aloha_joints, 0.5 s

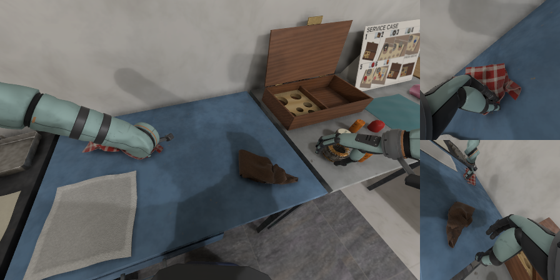R joints 33 110 -36 121 140 -29 -37, 449 -319 909, 12 13 -98, 66 73 18, 40, tips 13 13 104, 18 65 105, 4 65 105. L joints 110 58 -122 113 80 -83 161, 523 253 793, 1 0 -100, -69 -72 0, 0, tips 14 -31 106, 21 -43 106, 3 -42 106. Torso joints 174. Base. Head 2 38. Camera 189 2 1285, 64 3 -77, 3 -100 -1
[1.912, 1.013, -2.128, 1.975, 1.390, -1.454, 2.815, 0.00, 0.014, -0.031, 0.106, 0.021, -0.043, 0.106, 0.003, -0.042, 0.106, 0.584, 1.919, -0.637, 2.112, 2.452, -0.513, -0.639, 0.49, 0.013, 0.013, 0.104, 0.018, 0.065, 0.105, 0.004, 0.065, 0.105, 0.174, 0.000, 0.000, 0.000, 0.036, 0.663]

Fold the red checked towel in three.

[1.995, 1.077, -2.117, 2.031, 1.468, -1.489, 2.772, 0.00, 0.015, -0.052, 0.098, 0.016, -0.030, 0.101, 0.004, -0.035, 0.102, 0.583, 1.924, -0.637, 2.115, 2.458, -0.509, -0.646, 0.49, 0.012, 0.013, 0.104, 0.018, 0.065, 0.105, 0.004, 0.066, 0.106, 0.174, 0.000, 0.000, 0.000, 0.035, 0.661]
